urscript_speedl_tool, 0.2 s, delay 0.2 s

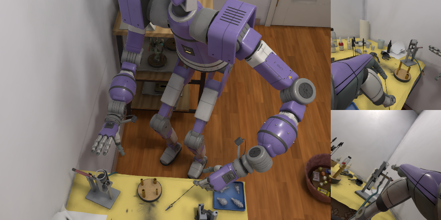R -228 1103 699, -12 60 -79, -9 -80 -59, 96, tips 56 -29 109, 26 141 101, 5 153 102, -17 145 97. L 123 1063 585, -58 72 38, 61 9 78, 30, tips 15 -13 125, 15 -74 126, 6 -43 74, -10 -40 67. Base. Camera 1827, 0 76 65, 100 0 0

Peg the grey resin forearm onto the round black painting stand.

speedl(in_tool([0.000, 0.000, 0.000, 0.00, 0.00, 0.00]), a=5) # right
rq_move(0) # right
set_thumb([0.000, 0.000, 0.000]) # right
set_index([0.000, 0.000, 0.000]) # right
set_middle([0.000, 0.000, 0.000]) # right
set_ring([0.000, 0.000, 0.000]) # right
speedl(in_tool([-0.229, 0.066, -0.089, -0.16, -0.32, 0.13]), a=5) # left
rq_move(213) # left
set_thumb([0.004, -0.001, -0.005]) # left
set_index([0.006, 0.028, -0.010]) # left
set_middle([0.000, 0.000, 0.000]) # left
set_ring([0.000, 0.000, -0.006]) # left
set_base([0.000, 0.000, 0.00])
